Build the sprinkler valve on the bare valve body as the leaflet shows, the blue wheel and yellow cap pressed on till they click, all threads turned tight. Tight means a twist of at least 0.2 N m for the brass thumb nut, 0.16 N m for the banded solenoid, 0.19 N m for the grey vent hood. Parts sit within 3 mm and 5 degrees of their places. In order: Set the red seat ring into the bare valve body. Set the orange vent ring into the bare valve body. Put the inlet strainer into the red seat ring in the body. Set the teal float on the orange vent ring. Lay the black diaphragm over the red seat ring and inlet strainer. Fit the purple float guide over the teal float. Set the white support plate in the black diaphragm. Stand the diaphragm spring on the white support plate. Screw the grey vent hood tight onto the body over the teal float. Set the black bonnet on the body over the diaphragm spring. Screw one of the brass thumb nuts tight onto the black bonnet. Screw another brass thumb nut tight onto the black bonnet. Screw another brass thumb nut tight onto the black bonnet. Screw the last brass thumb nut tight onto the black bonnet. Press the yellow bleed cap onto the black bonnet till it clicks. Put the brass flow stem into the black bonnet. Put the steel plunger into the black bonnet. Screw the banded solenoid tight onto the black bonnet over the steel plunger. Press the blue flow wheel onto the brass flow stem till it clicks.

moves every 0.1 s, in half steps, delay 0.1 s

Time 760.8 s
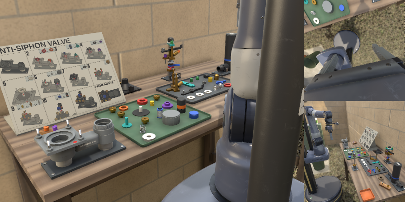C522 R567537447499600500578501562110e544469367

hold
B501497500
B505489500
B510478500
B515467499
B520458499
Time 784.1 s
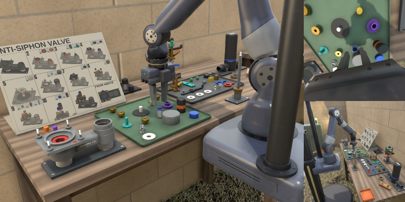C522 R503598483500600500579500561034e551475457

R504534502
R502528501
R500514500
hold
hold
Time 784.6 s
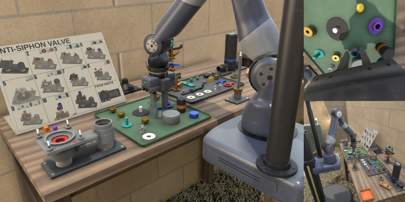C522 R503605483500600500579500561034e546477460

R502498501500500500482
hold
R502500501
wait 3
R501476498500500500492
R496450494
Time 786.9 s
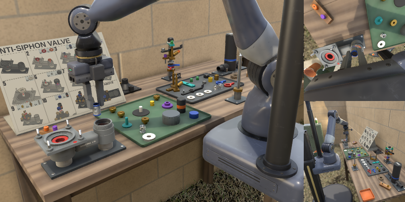C522 R456579435501600500579499561021e531482438

R434480430
R441490439
R453504451
R473518472
R490526487
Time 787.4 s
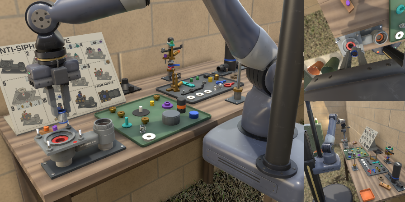C522 R439577418501600500579499561021e519492431

R499518497
hold
hold
R502512501
R502526501
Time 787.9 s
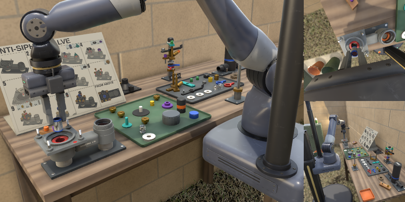C522 R437580416500600500579500561021e517494430

R502530501
R502524501
R502522501
R502522501
R502522501
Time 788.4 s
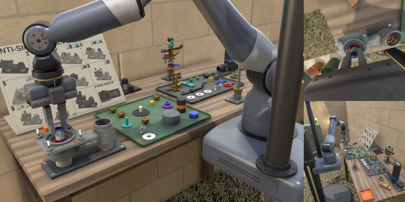C522 R437587416500600500579500561021e515496429

R502520501
R502512501
hold
hold
hold
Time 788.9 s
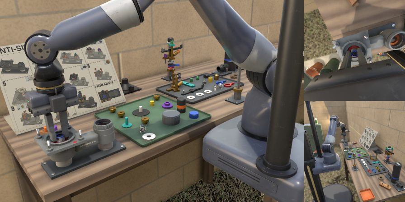C522 R437592416500600500579500561021e513498429

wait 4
R503498499500500500510
R503498499500500500506
hold
hold
hold
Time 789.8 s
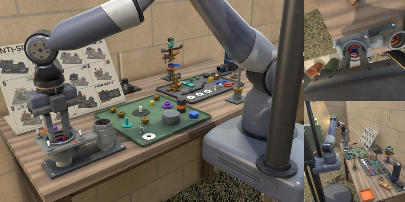C522 R437592416500600500579500561027e513498429

hold
hold
R505474504
R512452513
R529450536
R543460559
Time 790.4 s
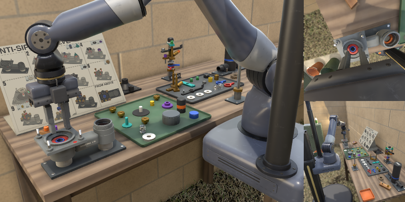C522 R438587417500600500579500561027e516495430

R554476574
R558496580500500500495
R558510580
R558516580
R559520578
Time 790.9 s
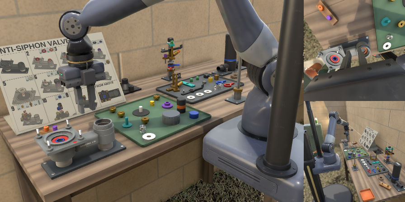C522 R454583439500600500579500561022e528485439

R557524577
R555532577
R554538574
R551540566
R545540559
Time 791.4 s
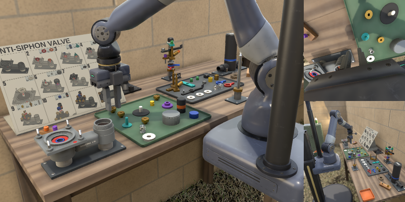C522 R467591458500600500579500561022e534481447

R533530546
R524520531
R513510516
hold
hold
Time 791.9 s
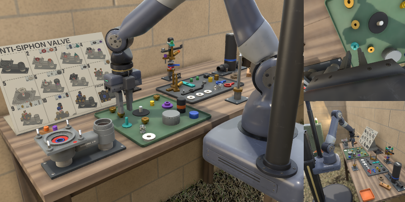C522 R475598468500600500579500561022e535481452

R503498499
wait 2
R504516502
R504534502
R503538503
R502528501
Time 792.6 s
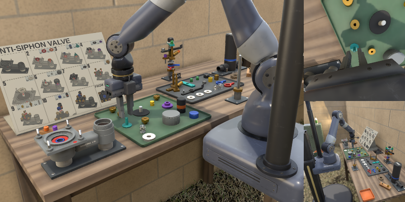C522 R475602468500600500579500561022e533482453

R502516501
hold
hold
R502498501500500500485
hold
hold
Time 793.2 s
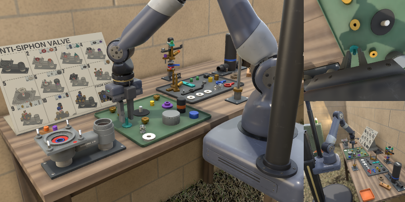C522 R475606469500600500579500561022e530484454

hold
R503498499500500500497
hold
R502498501500500500497
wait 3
R502474496
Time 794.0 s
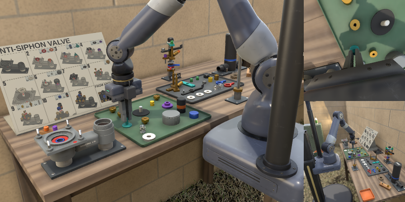C522 R475606469500600500579500561009e530484454

R500450489
R491436468
R481434447
R475434434
R473434428
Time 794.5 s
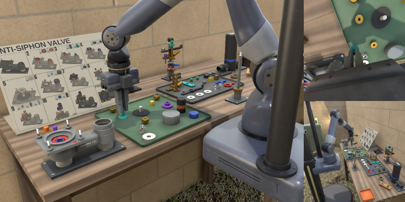C522 R473594462500600500579500561009e536480449

R473438424
R474446422
R475462425
R478480437
R485502457
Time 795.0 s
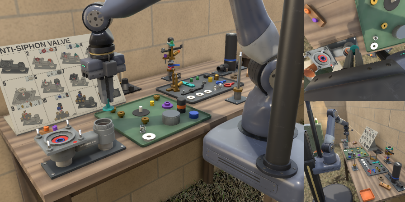C522 R465579441500600501579499561009e538478441

R493518480499500502500
R499516493
hold
R502500501
hold
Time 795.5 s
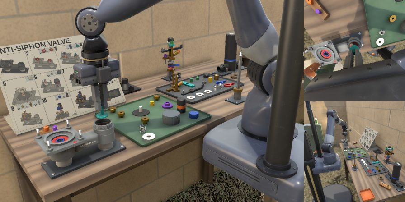C522 R462581435500600500579500561009e536480438

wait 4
R501500503
hold
hold
hold
R502512501
R500526500
R500528500
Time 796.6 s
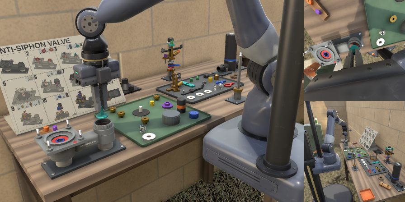C522 R462582435500600500579500561009e535480438

R502524501
R502522501
R502522501
R502512501
hold
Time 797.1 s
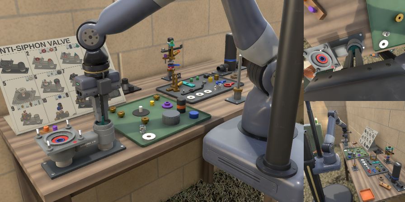C522 R462589435500600500579500561009e532482438

hold
R502498501500500500506
hold
hold
hold
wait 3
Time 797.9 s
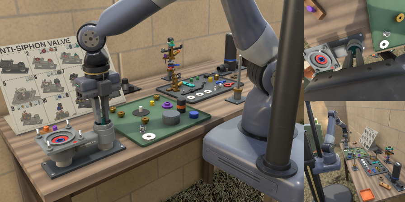C522 R462590435500600500579500561015e531482438

hold
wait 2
R502476501
R506456507
R515464532
R525486560
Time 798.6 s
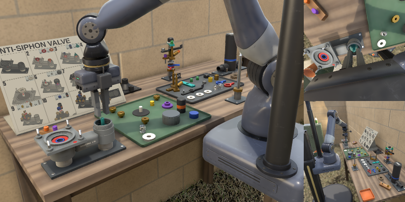C522 R463584437500600500579500561015e534481438

R533508578
R537522584500500500510
R538526587
R537528589
R539528590
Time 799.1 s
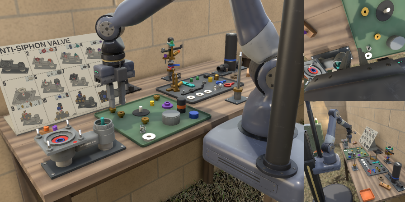C522 R471588456500600500579500561024e539478446

R537528589
R538528591
R538526587
R536524582
R532522574
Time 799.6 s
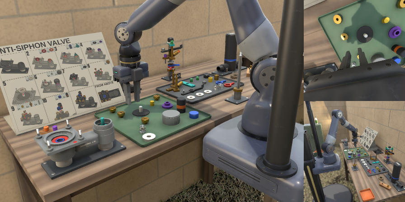C522 R481596481500600500579501561025e539480457

R526516558
R518510540
R509506519
hold
hold
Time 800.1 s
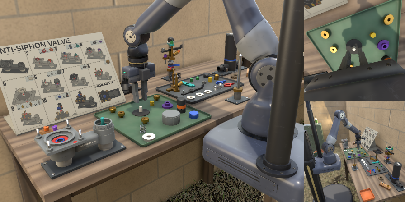C522 R486600494500600500579500561025e539481464

hold
hold
R501518498
R499536497
R501542498
R503534499
